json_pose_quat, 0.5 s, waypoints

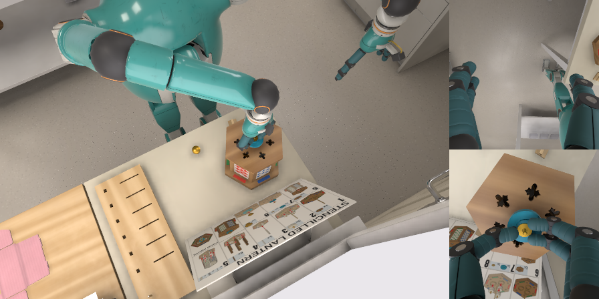R 444 72 1047, -2 -1 -100, -31 95 0, 11, tips 0 -16 130, 12 13 131, -12 12 131. L 416 433 1107, 0 0 -100, 0 -100 0, 126, tips 0 75 145, 12 -74 147, -12 -74 147. Base. Camera 733 -149 1885, -33 15 -93, 47 88 -3
{"right": {"position": [0.444, 0.072, 1.047], "rotation": [0.011, 0.158, -0.987, 0.003], "gripper": 0.011, "thumb": [0.000, -0.016, 0.130], "index": [0.012, 0.013, 0.131], "middle": [-0.012, 0.012, 0.131]}, "left": {"position": [0.416, 0.433, 1.107], "rotation": [0.002, -1.000, 0.001, 0.002], "gripper": 0.126, "thumb": [0.000, 0.075, 0.145], "index": [0.012, -0.074, 0.147], "middle": [-0.012, -0.074, 0.147]}, "base": [0.000, 0.000, 0.000]}

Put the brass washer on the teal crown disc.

{"right": {"position": [0.443, 0.072, 1.046], "gripper": 0.039, "thumb": [0.000, -0.029, 0.130], "index": [0.012, 0.028, 0.131], "middle": [-0.012, 0.026, 0.131]}}
